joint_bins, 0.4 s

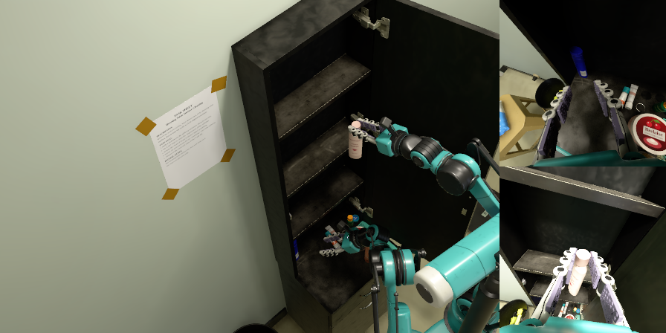R joints -3 -16 57 -4 20 5, 552 -162 797, 94 2 -34, 2 -100 0, 26. L joints -39 39 150 -45 75 75, 572 -32 181, 62 38 -68, 51 -86 -1, 46. Torso joints 24. Camera -187 649 2102, 53 -29 -80, -63 -77 -13

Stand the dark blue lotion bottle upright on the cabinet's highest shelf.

128 128 128 128 128 128 39 127 131 128 125 131 131 93 128
